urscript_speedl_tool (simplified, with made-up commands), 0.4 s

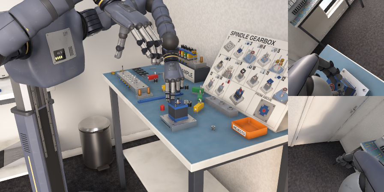R -26 192 729, 0 100 0, 87 0 -49, 96, tips 15 -12 123, 21 106 124, 4 106 125, -13 107 122, -28 104 102. L 77 461 1100, 0 100 1, -2 -1 100, 16, tips 15 -31 124, 24 -62 125, 6 -62 125, -10 -40 66, -22 -39 60. Base. Camera 575, -2 38 92, 100 5 0

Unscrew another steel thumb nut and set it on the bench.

right: speedl(in_tool([0.000, 0.000, 0.000, 0.00, 0.00, 0.00]), a=5)
right: rq_move(0)
right: set_thumb([0.000, 0.000, 0.000])
right: set_index([0.000, 0.000, 0.000])
right: set_middle([0.000, 0.000, 0.000])
right: set_ring([0.000, 0.000, 0.000])
right: set_little([0.000, 0.000, 0.000])
left: speedl(in_tool([-0.002, 0.002, 0.000, 0.00, -0.01, 1.30]), a=5)
left: rq_move(211)
left: set_thumb([0.000, 0.000, 0.000])
left: set_index([0.000, 0.000, 0.000])
left: set_middle([0.000, 0.000, 0.000])
left: set_ring([0.000, 0.000, 0.000])
left: set_little([0.000, 0.000, 0.000])
set_base([0.000, 0.000, 0.000])
